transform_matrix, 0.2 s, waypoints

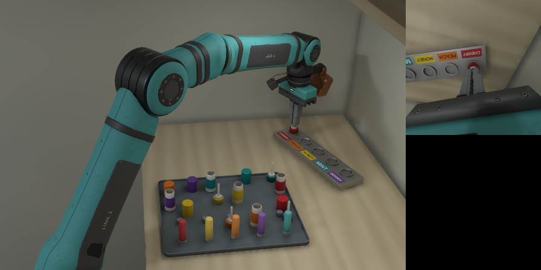R 590 706 63, 0 0 -100, -64 77 0, 3. Camera 486 -692 823, -10 86 -51, 99 12 0
matrix: -0.766 -0.643 0.000 0.590 -0.643 0.766 0.003 0.706 -0.002 0.002 -1.000 0.063; gripper: 0.003

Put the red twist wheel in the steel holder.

matrix: -0.761 -0.649 -0.003 0.590 -0.649 0.761 -0.001 0.706 0.003 0.002 -1.000 0.058; gripper: 0.022
